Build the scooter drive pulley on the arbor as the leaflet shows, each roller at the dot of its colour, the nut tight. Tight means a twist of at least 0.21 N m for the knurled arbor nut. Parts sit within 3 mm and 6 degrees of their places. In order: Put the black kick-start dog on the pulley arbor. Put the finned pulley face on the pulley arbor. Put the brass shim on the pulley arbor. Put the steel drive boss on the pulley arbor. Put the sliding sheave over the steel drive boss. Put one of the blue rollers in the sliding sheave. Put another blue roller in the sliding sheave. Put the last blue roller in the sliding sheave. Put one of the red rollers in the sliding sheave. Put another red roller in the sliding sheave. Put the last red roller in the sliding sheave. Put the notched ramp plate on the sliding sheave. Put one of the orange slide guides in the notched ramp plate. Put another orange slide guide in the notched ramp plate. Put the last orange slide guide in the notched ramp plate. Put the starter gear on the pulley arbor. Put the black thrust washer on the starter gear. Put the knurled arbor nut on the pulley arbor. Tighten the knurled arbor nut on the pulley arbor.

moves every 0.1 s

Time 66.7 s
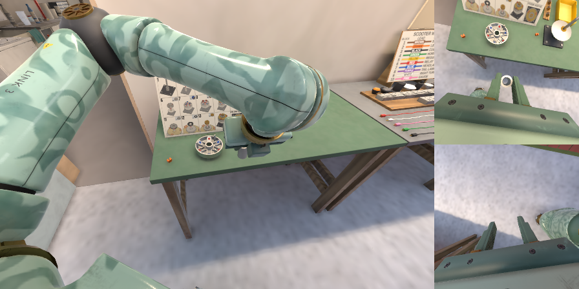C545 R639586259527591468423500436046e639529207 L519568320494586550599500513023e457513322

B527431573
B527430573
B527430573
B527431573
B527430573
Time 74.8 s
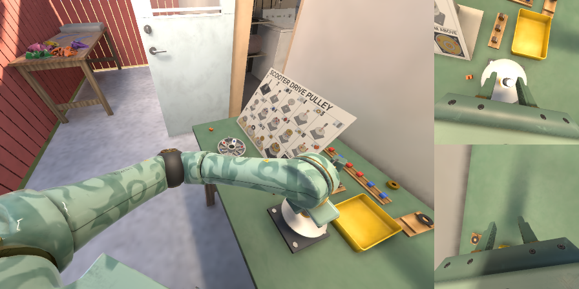C545 R639586259527591468423500436046e639528207 L567603297547587517534500406042e476577310

L499497500
L499490500
L500481500
L500467499
L498456502500500500506
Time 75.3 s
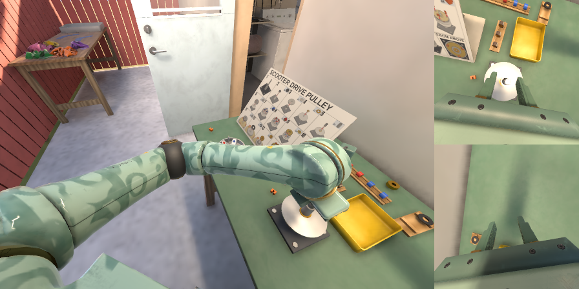C545 R639586259527591468423500436046e639529207 L566592297547586518534500406042e477572312

L492462510500499500500e500477511
L486477521500497500500
L478497535500495500500
L472510546500494500500
L469517551500494500500
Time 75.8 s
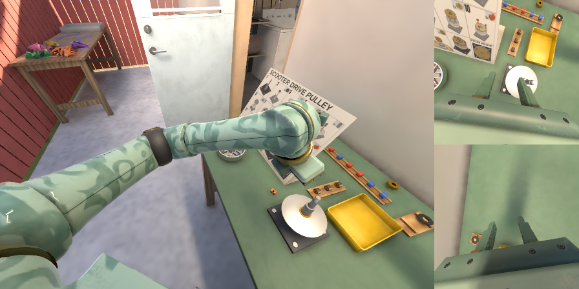C545 R639586259527591468423500436046e639529207 L556587315546586521541500409048e468567318

L467518554500493500500e461515502
L467518554500493500500e464514499
L467518553500493501500e467511499
L466519553500492501500
L467518553501492500500
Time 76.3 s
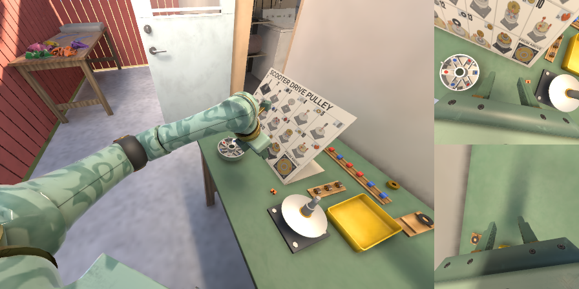C545 R639586259527591468423500436046e639528206 L537597344542587527554500416048e449573318

L468517552501493500500
L467518552500493500500
L468519550500493500500
L473519544501494500500
L483518529501496500500
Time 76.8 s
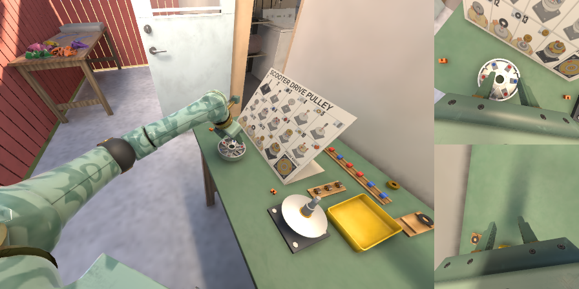C545 R639586259527591468423500436046e639528206 L521608370538587532563500422048e439574317

L492515512
L498509503
hold
L500500499500499500500
L500500499
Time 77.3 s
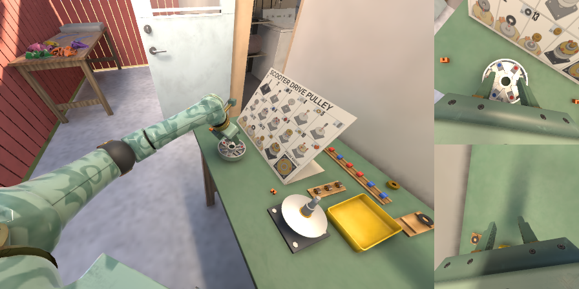C545 R639586259527591468423500436046e639528207 L520611372538587532564500423048e439576316

hold
hold
L500507499
L501515498
L500519498
L500519498
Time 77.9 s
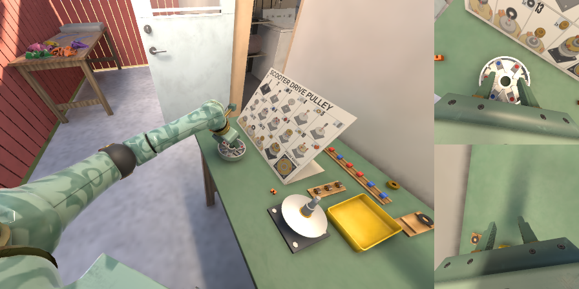C545 R639586259527591468423500436046e639528207 L520617371538587532564500423048e439578315

L500514498
L500507499
hold
L500500500
L500500500500500499460
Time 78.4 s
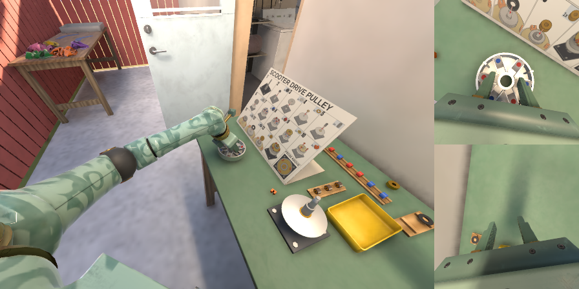C545 R639586259527591468423500436046e639528207 L520621371538587532564500423048e439580314

L500500500500500499460
L499499500500500500460
L500499499500500500490
L500499499500500500490
L500499499500500500490
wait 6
L499499499
hold
hold
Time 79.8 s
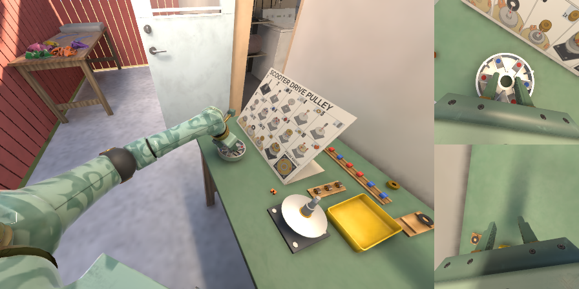C545 R639586259527591468423500436046e639528207 L520621371539586532564500423033e439580313

L500489499
L501476498
L504458493501501500500
L508445485501502500500e502483509
L515442474500504500500
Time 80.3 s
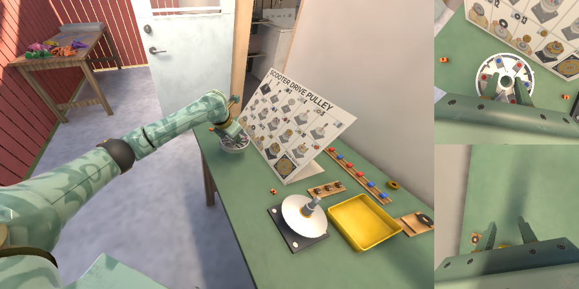C545 R639586259527591468423500436046e639529207 L523603366539587532563500422033e439575316

L522448464500505500500
L528457455500506500500
L532465448500508499500
L534473444500508499500
L535479442500508500500
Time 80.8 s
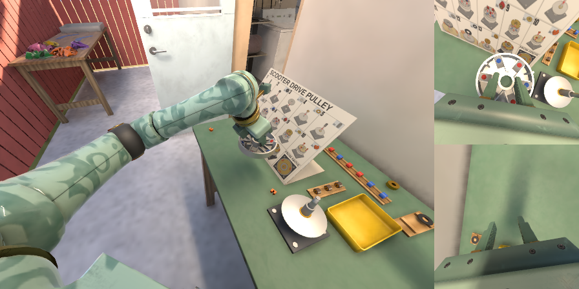C545 R639586259527591468423500436046e639528207 L539584340543587527552500415033e448566321

L536484441500509500500
L535486441500509500500
L535487440500508499500e540491496
L534487441500508499500e542492493
L533488444500508500500
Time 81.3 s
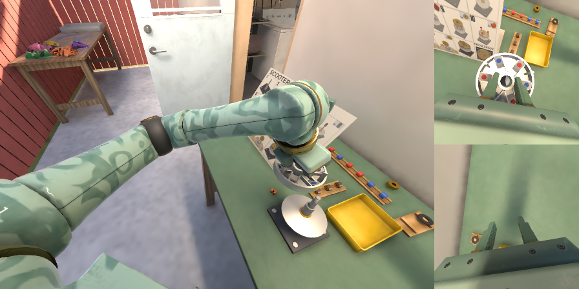C545 R639586259527591468423500436046e639528207 L558578309546587520539501408033e469560320

L529491451500507500500
L519498466500505499500
L509504483
L503505493499501500500
hold
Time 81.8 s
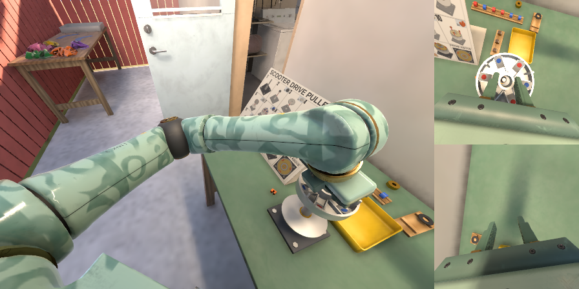C545 R639586259527591468423500436046e639528206 L566578296547587516533500406033e480558316

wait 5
L499499500
hold
hold
hold
L499500500501499499500
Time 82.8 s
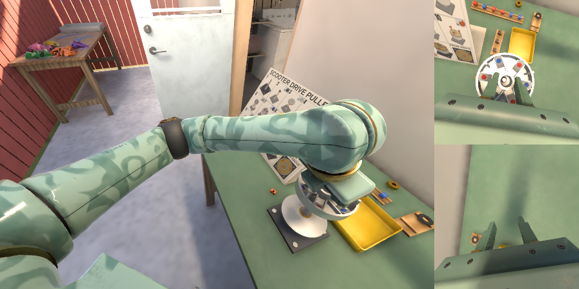C545 R639586259527591468423500436046e639528207 L566579297547587517533500406033e480558316

L500502501
L500503501500499500500
L500502500
L500502499500499500500
L499503499
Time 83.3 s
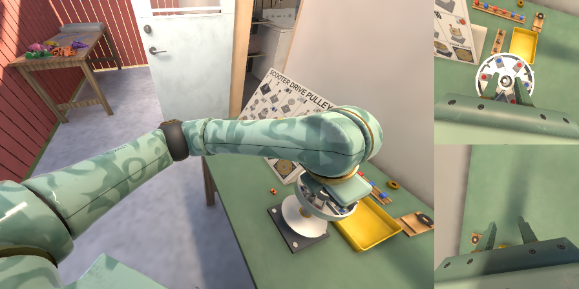C545 R639586259527591468423500436046e639528207 L567581297547587518535500406033e480560316

L499508499
L499514500
L499519500e496519494
L499521499
L499517499
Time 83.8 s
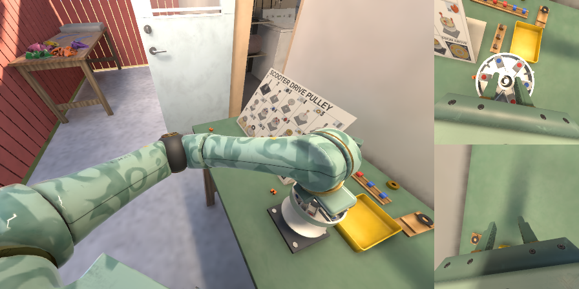C545 R639586259527591468423500436046e639528207 L566591297547587518535500406033e478567314

L499511499
L499506499
L499503500
L500501500
hold
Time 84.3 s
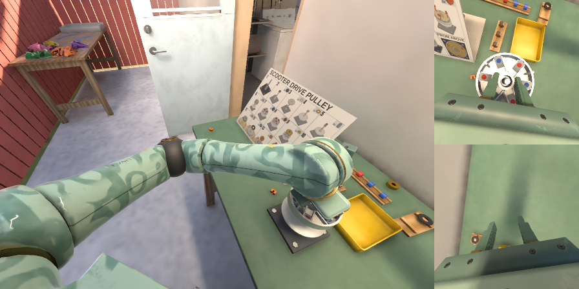C545 R639586259527591468423500436046e639528207 L567594297547587518535500406033e477570313

L499498499
hold
L499499500
L499505500
L500512499
L500515499
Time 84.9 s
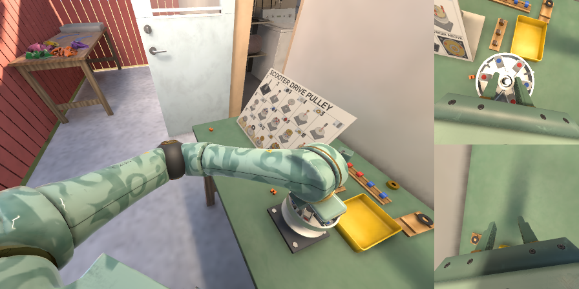C545 R639586259527591468423500436046e639528207 L567598297547587518535500406033e477572312

L499514500
L499509500
L499505500
hold
hold
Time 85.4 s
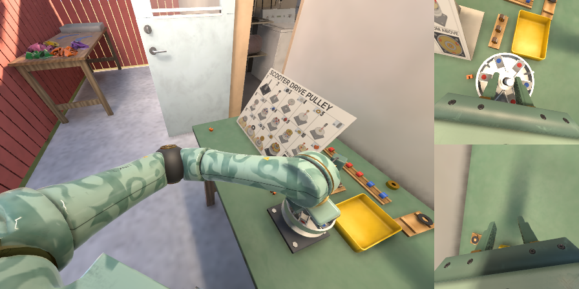C545 R639586259527591468423500436046e639529207 L567602297547586518535500406033e476575311

R499502507500496500483 L499501500500500500515
R499506517500491499500 L499499500
R499512532500484498500 L499491499
R499516546500477498500 L500479499
R498519555500472498500 L498463500
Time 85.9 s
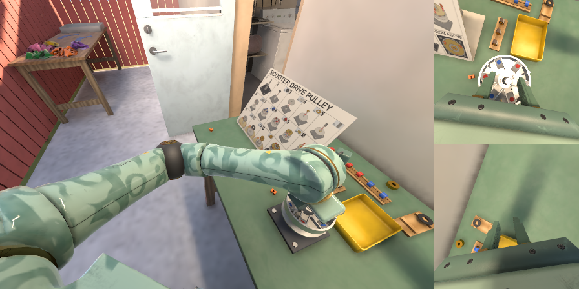C545 R639592275537590476444500417029e639529218 L566596297547586518535500406048e476572312

R497521558500470498500 L493453501500499501500e506470511
R497521560500469498500 L479461505499498502500
R497521560501469497500 L464476510497497503500
R495521562501468497500 L448489516496495505500
R495521561501468497500 L437497519496493506500
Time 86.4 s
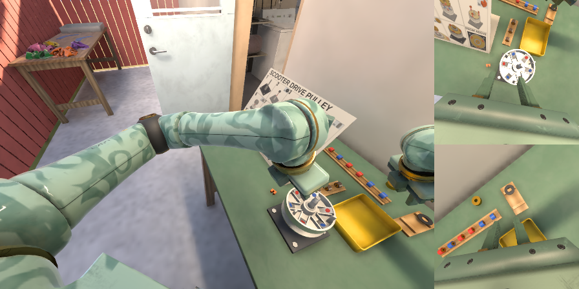C545 R637605308547588499498500400029e633538240 L548581302542589517541499409048e467559321

R496522556501471498500 L433500519496493507500e442490514
R496522549501475498500 L432501519496493507500
R497519532502483498500 L432501519495493507500
R498515514502491499500 L431501520495493507500
R500508504 L432501519496493507500
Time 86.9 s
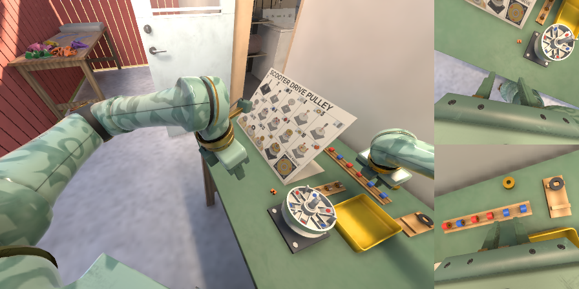C545 R636615326547587514530500405029e626547250 L511581313530594515553497415048e433553323

L432501518496493507500e436493482
L432502519495493507500
L432502519495493507500
L432501519496493507500
L431500518496492508500
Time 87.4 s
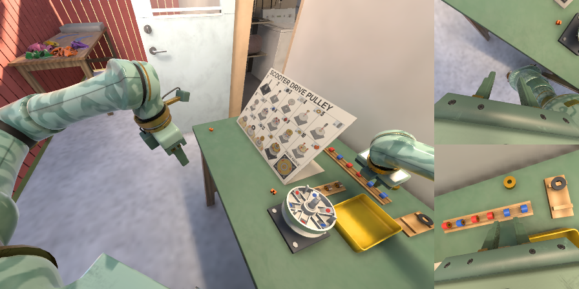C545 R636615326547587515530500405029e626547250 L475582323517598510564497423048e399549309

L431500518495492508500
L432501519495493507500
L432501519496493507500
L432501518496493507500
L435502517496493506500
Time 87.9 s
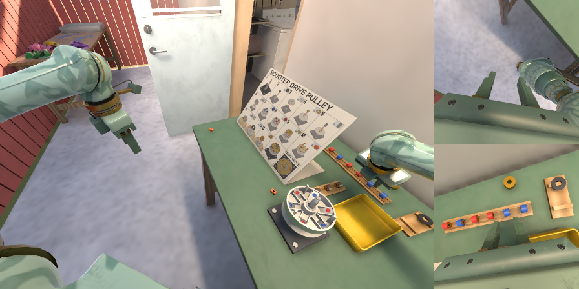C545 R636615326547587515530500405029e626547250 L439582333505600503574498432048e381540288

L442504515496494506500
L461509510498496504500
L480513505499498503500
L491509502
L497503501
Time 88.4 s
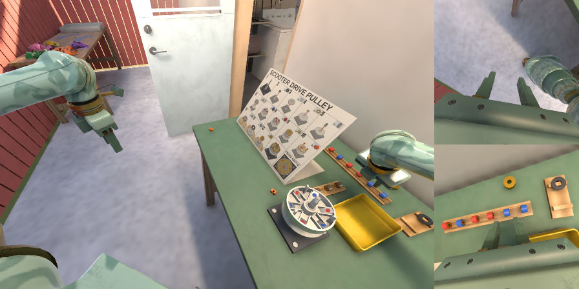C545 R636615326547587515530500405029e626547250 L424586336500600500577500436048e377537282

hold
L500500499
R500501500
R504504500
R508507501
R510510502
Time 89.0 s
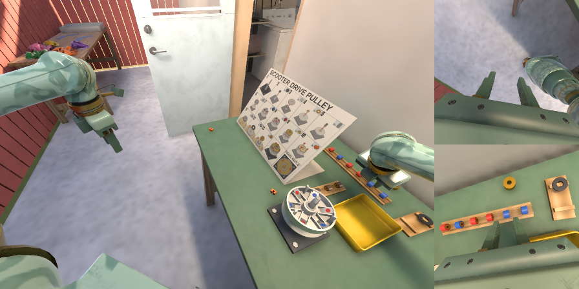C545 R638617326547587515530500405029e626548250 L424587336500600500577500436048e377537282

R511513502
R509514502e497504503
R505513501
R502509500
R501505499
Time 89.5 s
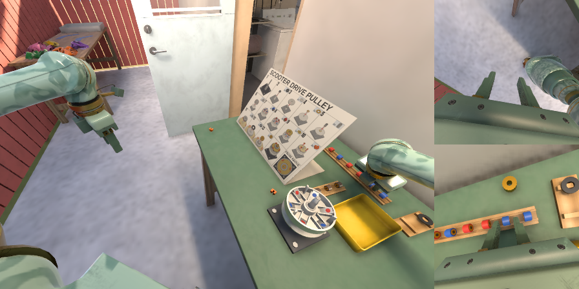C545 R642624327547587515530500405029e625551252 L424587336500600500577500436048e377537282

R500502499
hold
hold
R500499500500500500471
hold
hold
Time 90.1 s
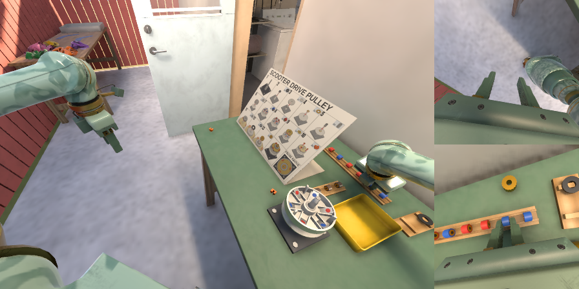C545 R642624327547587515530500405014e625552252 L424587336500600500577500436048e377537282

hold
hold
hold
R499490500
R497479499
R489464495500501502500
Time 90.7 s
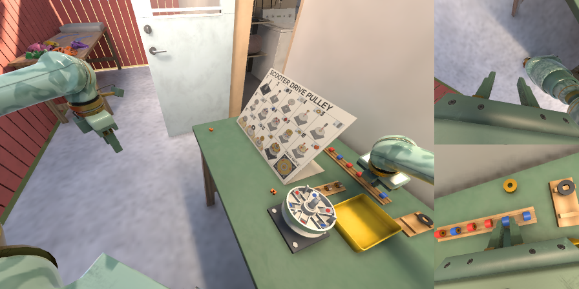C545 R641618327547587515530501405014e625550251 L424587336500600500577500436048e377537282

R478454491499503504500
R462458485499506507500
R449466481499509510500e502476500
R442473478498510511500
R439477477497510512500
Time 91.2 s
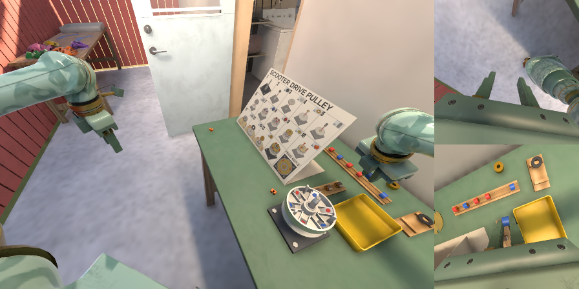C545 R616599318535593510517504401014e628537248 L424586336500600500577500436048e377537282

R437479477498510512500
R436479477498510512500
R436478477498509513500
R437478477498509513500
R437478477498510512500
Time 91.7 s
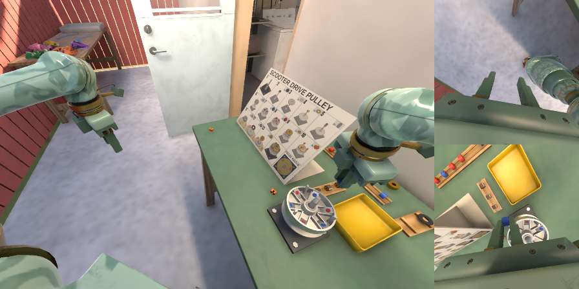C545 R582587306515599503498504400014e625527252 L424586336500600500577500436048e377537282

R438480478498510512500
R446486481498508511500
R456495484498507509500
R472514490499504506500
R486530495499502504500
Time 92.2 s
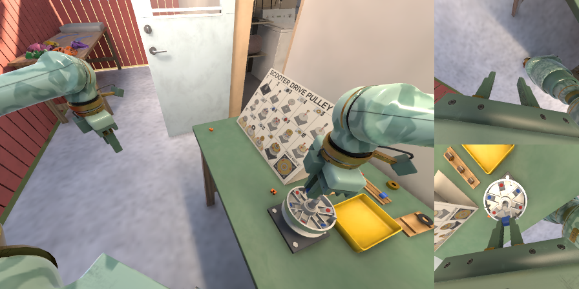C545 R560587298501600500486500401014e619522258 L424586336500600500577500436048e377537282

R494532498
R498524499
R499512500
R500504500
hold
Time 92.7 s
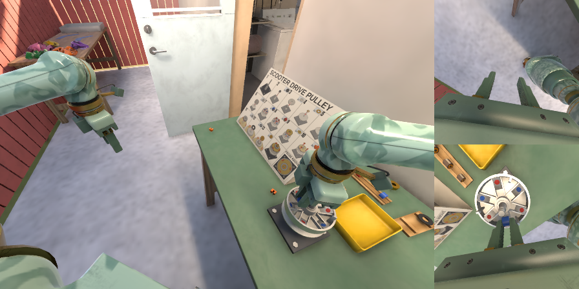C545 R559596298500600500485500401014e619529260 L424586336500600500577500436048e377537282

hold
R500499499
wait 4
R500500499
hold
hold
hold
R501506501
R502511502500501500500
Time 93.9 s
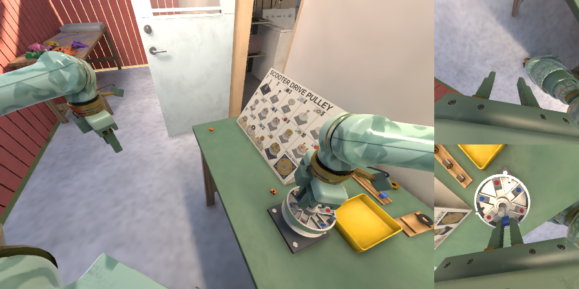C545 R559597298500600500485500401014e619530260 L424586336500600500577500436048e377537282

R501509501
R500505499
R500505499501500500500
R500507499
R500507500
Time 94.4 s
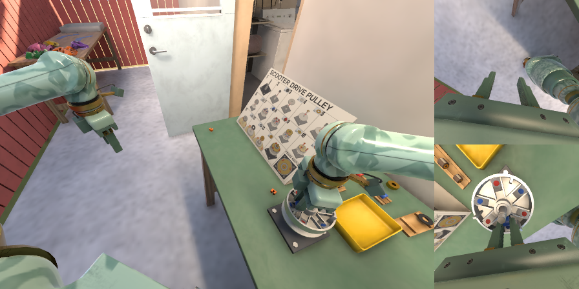C545 R559601298500600500484500401014e619533260 L424586336500600500577500436048e377537282

R500506500
hold
hold
hold
R500500500500500500510
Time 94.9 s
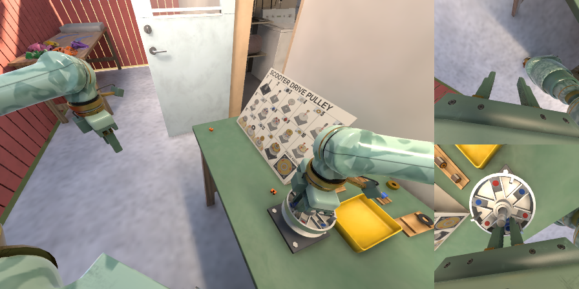C545 R559603298500600500484500401014e619534260 L424586336500600500577500436048e377537282

R500500500500500500504
hold
hold
R500495499
R500486499
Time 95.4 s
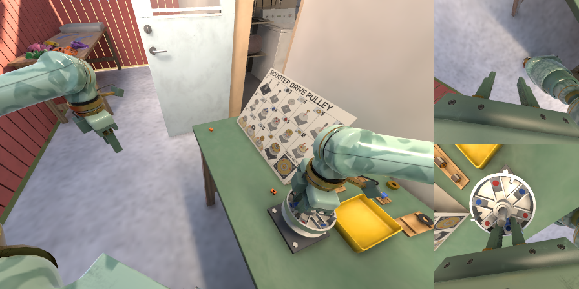C545 R559602298500600500484500401018e619534260 L424586336500600500577500436048e377537282

R501473499
R502460500
R509460501500498500511
R521473504500496499500
R536491507499495499500
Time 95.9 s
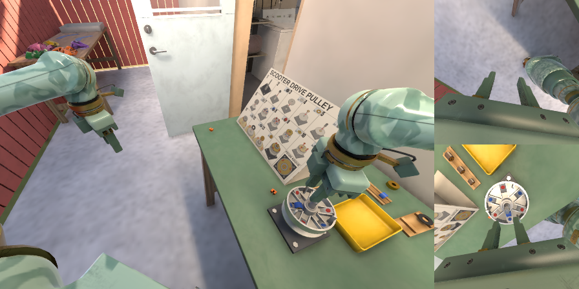C545 R564585299500600501487501401029e622524256 L424586336500600500577500436048e377537282

R549507511499493500500
R557516513500491500500
R560519513501491499500
R561520512501491499500
R562520513500491499500
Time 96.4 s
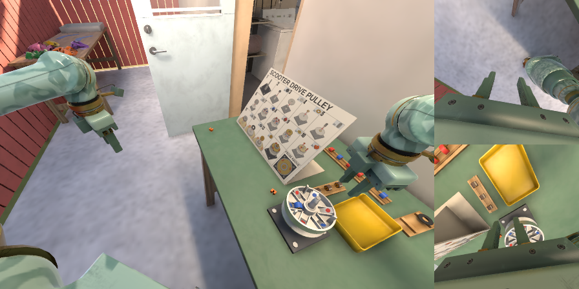C545 R594593306499600500503500400029e631534244 L424586336500600500577500436048e377537282

R562520513500491499500
R562521513501491499500
R562521513501491499500
R561520513501490499500
R559520513501491499500
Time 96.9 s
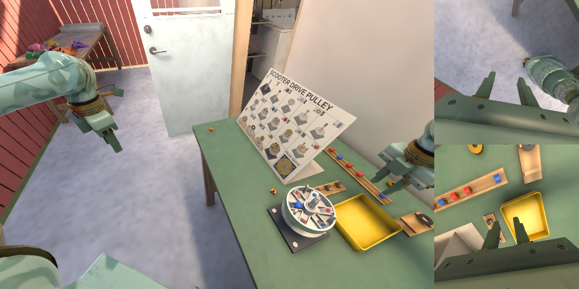C545 R627604313499600499521500402029e632543241 L424586336500600500577500436048e377537282

R556522513501492498500e491511516
R544522510501493498500
R523519505
R509514502501499499500
R503506502
